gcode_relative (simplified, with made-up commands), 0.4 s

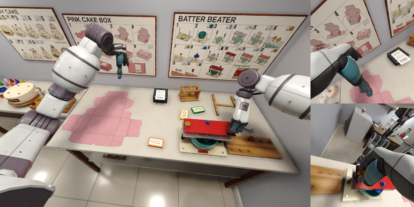R 504 -359 193, 1 -1 -100, -95 32 -1, 19, tips 21 37 153, 34 77 154, 9 77 155. L 744 287 347, 0 0 -100, -100 0 0, 119, tips 21 13 152, 30 -130 154, 6 -130 154. Base. Camera 107 10 749, 68 8 -73, 12 -99 0

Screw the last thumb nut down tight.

T1 G91 G1 X0.2 Y-0.4 Z0.7 A0.3 B-0.2 C-40.2 S4.2
